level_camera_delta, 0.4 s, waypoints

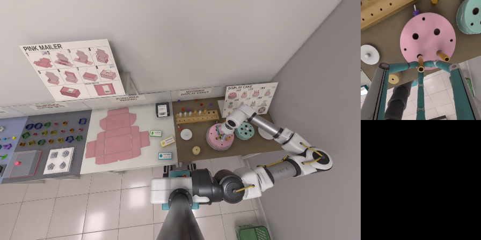R 291 935 304, 0 100 1, 68 1 -73, 12, tips 0 -12 198, 11 7 198, -10 6 199. Base. Camera 1106, -1 91 42, 100 1 0

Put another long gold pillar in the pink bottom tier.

R498500501499500499499t500520492i473483486m528485485 B500500500
